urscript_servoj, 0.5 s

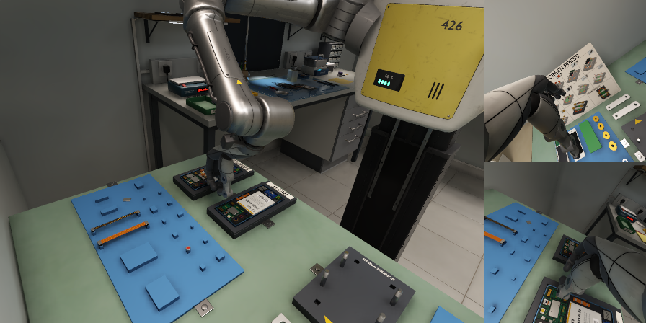R joints 90 42 -109 102 -103 86 -2, 533 -192 844, 18 8 -98, -7 -99 -9, 3, tips 17 37 122, 18 65 124, 7 46 80, -11 43 71. L joints 54 77 -36 132 65 -86 64, 589 307 1112, 0 0 -100, -100 0 0, 104, tips 9 10 133, 25 -112 135, 7 -113 135, -11 -113 131. Torso joints 716. Base. Camera 849 219 1229, -60 -63 -50, -75 65 7
servoj([1.5727, 0.7311, -1.8970, 1.7813, -1.7930, 1.4923, -0.0266]) # right
rq_move(248) # right
set_thumb([0.017, 0.037, 0.122]) # right
set_index([0.018, 0.065, 0.124]) # right
set_middle([0.007, 0.046, 0.080]) # right
set_ring([-0.011, 0.043, 0.071]) # right
servoj([0.9405, 1.3471, -0.6274, 2.2956, 1.1354, -1.4951, 1.1133]) # left
rq_move(0) # left
set_thumb([0.009, 0.010, 0.133]) # left
set_index([0.025, -0.112, 0.135]) # left
set_middle([0.007, -0.113, 0.135]) # left
set_ring([-0.011, -0.113, 0.131]) # left
set_torso([0.716])
set_base([0.000, 0.000, 0.0000])

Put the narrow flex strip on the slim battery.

servoj([1.5567, 0.7012, -1.9079, 1.4307, -1.7984, 1.4763, -0.3117]) # right
set_thumb([0.018, 0.037, 0.122]) # right
set_index([0.018, 0.065, 0.123]) # right
set_middle([0.007, 0.047, 0.080]) # right
set_ring([-0.011, 0.043, 0.072]) # right
servoj([0.9393, 1.3473, -0.6275, 2.2960, 1.1355, -1.4945, 1.1133]) # left
set_base([0.000, 0.000, 0.0005])
